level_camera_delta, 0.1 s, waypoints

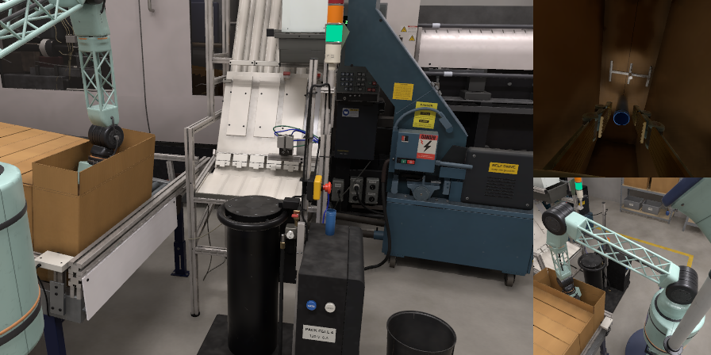R -589 648 1389, -17 96 -23, 97 13 -18, 52. Base. Camera 1268, 1 30 95, 100 -2 0

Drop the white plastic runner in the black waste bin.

R509501537500501500500
